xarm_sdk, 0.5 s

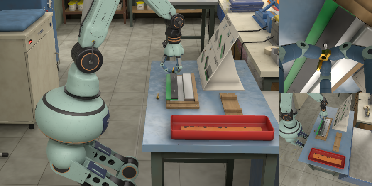R 344 159 62, 0 0 -100, 100 0 0, 10, tips 0 -15 133, 9 6 132, -10 6 132. Base. Camera 305 -1723 758, -6 92 -39, 100 6 -2
arm.set_servo_cartesian([344.1, 159.0, 61.7, 179.9, 0.0, 89.8])
arm.set_gripper_position(59)
arm.move_thumb(0.0, -15.3, 132.6)
arm.move_index(9.5, 5.9, 132.1)
arm.move_middle(-10.5, 6.2, 132.2)
base.move(0.0, 0.0, 0.0)

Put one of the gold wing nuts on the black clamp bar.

arm.set_servo_cartesian([347.1, 158.5, 43.7, 182.6, -1.1, 90.1])
arm.set_gripper_position(0)
arm.move_thumb(0.0, -11.4, 129.7)
arm.move_index(7.5, 2.9, 130.1)
arm.move_middle(-7.5, 4.2, 130.0)
base.move(0.1, 0.1, 0.0)
